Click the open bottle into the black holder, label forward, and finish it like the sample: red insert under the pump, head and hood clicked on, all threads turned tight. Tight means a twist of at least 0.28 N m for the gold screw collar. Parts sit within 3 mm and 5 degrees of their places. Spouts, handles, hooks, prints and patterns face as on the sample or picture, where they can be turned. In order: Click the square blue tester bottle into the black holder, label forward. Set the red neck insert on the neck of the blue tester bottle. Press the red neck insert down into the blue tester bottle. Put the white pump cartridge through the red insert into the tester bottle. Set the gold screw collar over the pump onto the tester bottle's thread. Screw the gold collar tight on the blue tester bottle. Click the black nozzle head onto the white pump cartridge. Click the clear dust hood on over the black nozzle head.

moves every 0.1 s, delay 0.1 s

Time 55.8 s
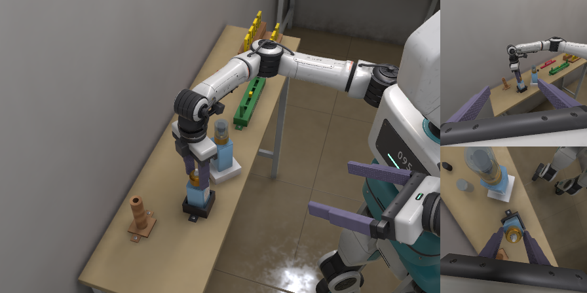C548 R480741437501600500563500422053e525686495 L546670377428539557566511575128e583707300

hold
R500500500500500500500
R500500500
hold
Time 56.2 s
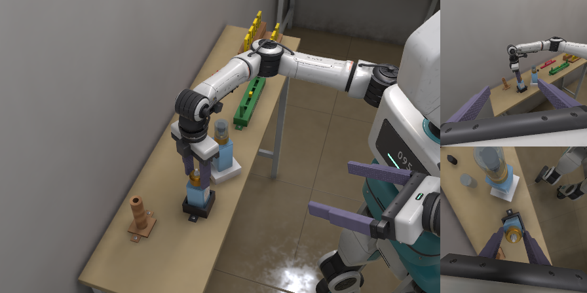C548 R480741437500600500567500425053e525686495 L546670377428539557566511575128e583707300

R500500500500500500484
hold
hold
hold
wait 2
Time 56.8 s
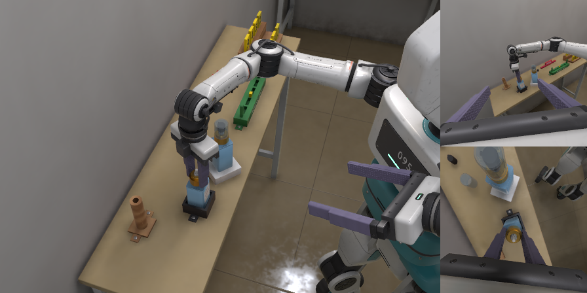C548 R480741437500600500567500425040e525686495 L546670377428539558566511575128e583707300

hold
R500500500500500500496
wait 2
R500500500500512500500e500497500
R500500500500525500500
R500500500500538500500
R500500500500549500500
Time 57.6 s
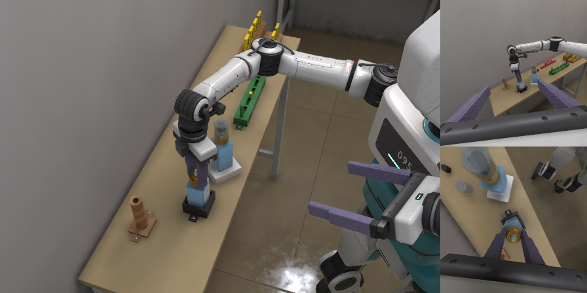C548 R480741437500600500552500415040e525686495 L546670377428539558566511575128e583707300

R500500500500554500500
R500500500500555500500
R500500500500555500500
R500500500500555500500
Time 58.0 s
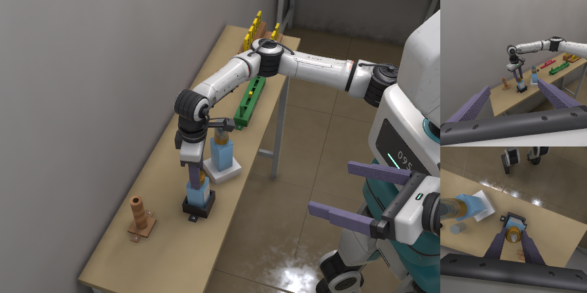C548 R480741437500600500477500403040e525686495 L546670377428539558566511575128e583707300

R500500500499554500500e500497501
R500500500499554500500
R500500500500555500500
R500500500500555500500
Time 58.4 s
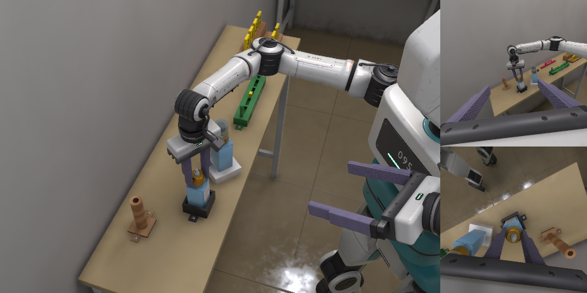C548 R480741437500600500408500460040e525685495 L546670377428539558566511575128e583707300

R500500500499555500500
R500500500499555500500
R500500500500555500500
R500500500500555500500
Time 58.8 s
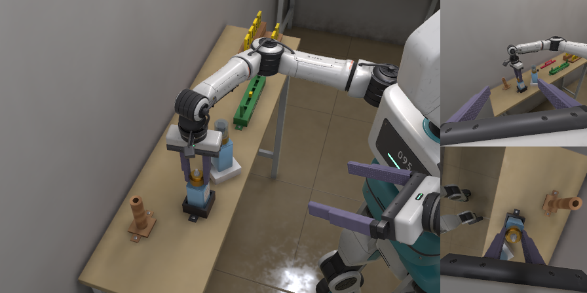C548 R479742437500600500405500531040e525686495 L546670377428539557566511575128e583707300

R500500500500554500500e501496501
R500500500500554500500
R500500500500555500500
R500500500500555500500
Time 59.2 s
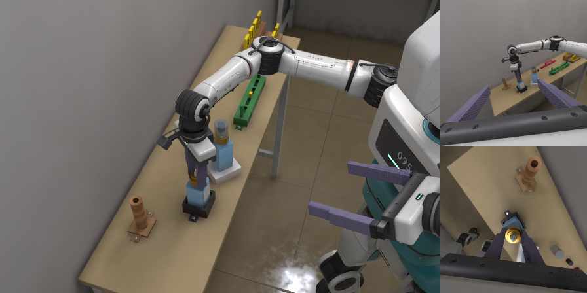C548 R479742437500600500458500591040e525685495 L546670377428539557566511575128e583707300

R500500500500555500500
R500500500500555500500
R500500500500555500500
R500500500500554500500
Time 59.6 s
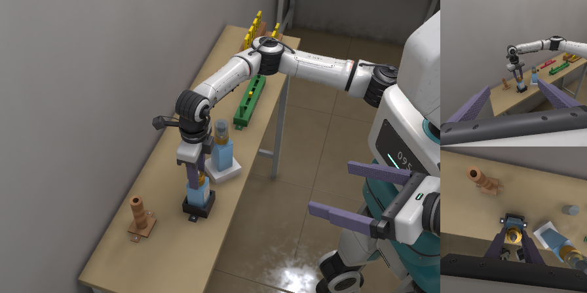C548 R479742437500600500539500592040e525685495 L546670377428539557566511575128e583707300

R500500500500554500500
R500500500499555500500
R500500500499555500500
R500500500500553500500e501496501
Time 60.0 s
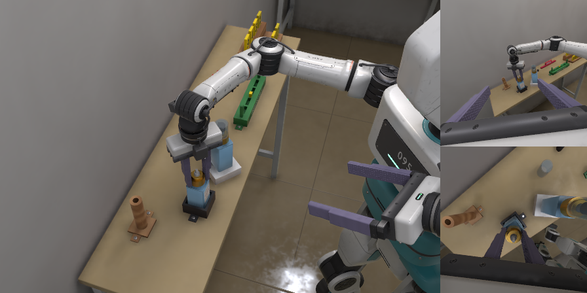C548 R480742437500600500597500524040e525685495 L546670377428539558566511575128e583707300

R500500500500543500500
R500500500500531500500
R500500500500517500500
hold
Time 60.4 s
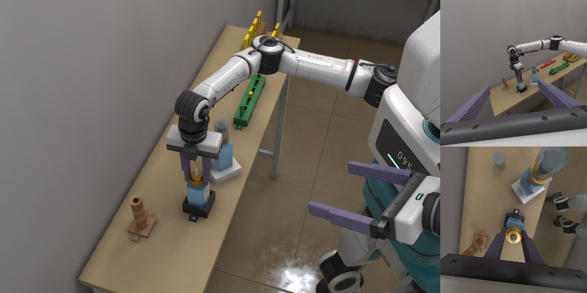C548 R480742437500600501595500470040e525684495 L546670377428539558566511575128e583707300

hold
R500500500500500500513
hold
hold
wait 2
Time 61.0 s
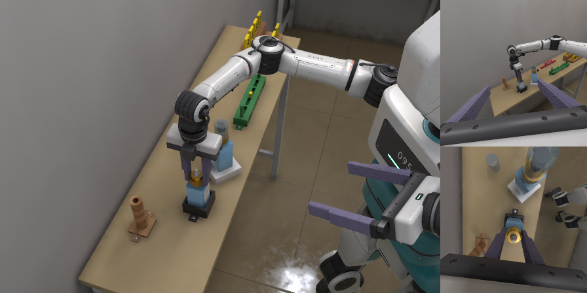C548 R480742437500600501594500465046e525684495 L546670377428539557566511575128e583707300

hold
hold
hold
R500500500500498500500
R500500500500489500500
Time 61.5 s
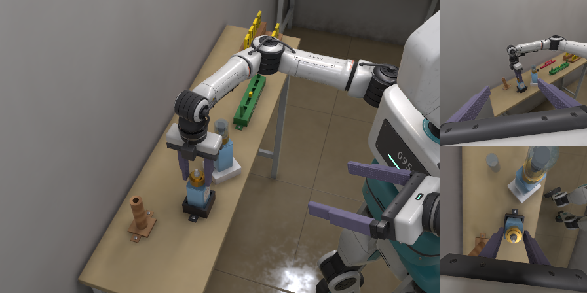C548 R480742437500600501594500465053e525684495 L546670377428539557566511575128e583707300

R500500500500478500500
R500500500500465500500
R500500500500455500500
R500500500500451500500
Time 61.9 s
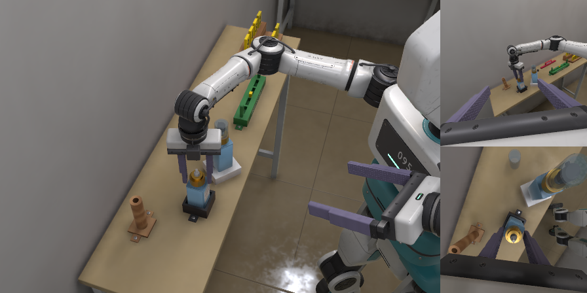C548 R480742437500600500600500506053e525684495 L546670377428539557566511575128e583707300

R500500500500450500500
R500500500500449500500
R500500500500449501500
R500500500500449501500
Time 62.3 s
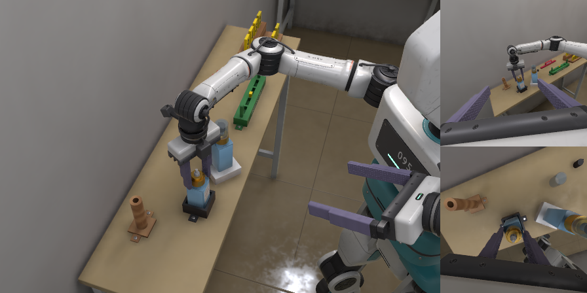C548 R480742437500600501568500573053e525685495 L546670377428539558566511575128e583707300

R500500500500449500500
R500500500500450500500
R500500500500452500500
R500500500500460500500
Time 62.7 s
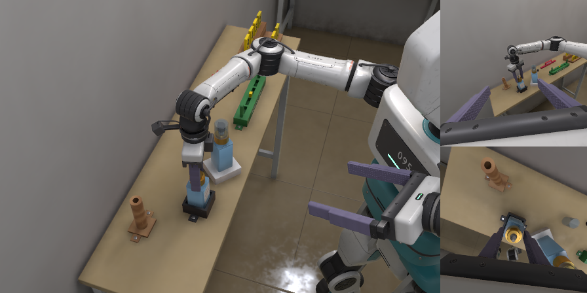C548 R480742437499600500499500600053e525686496 L546670377428539558566511575128e583707300

R500500500500471500500e500497500
R500500500500485500500
R500500500500495500500
hold
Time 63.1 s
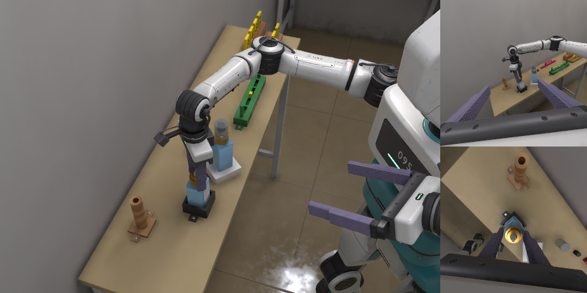C548 R480742437500600500464500593053e525685496 L546670377428539558566511575128e583707300

hold
R500500500500500500484
hold
hold
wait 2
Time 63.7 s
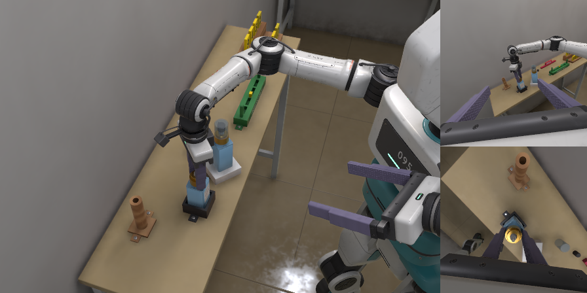C548 R480742437500600500463500593040e525685496 L546670377428539557566511575128e583707300

hold
R500499500500501500496
hold
hold
hold
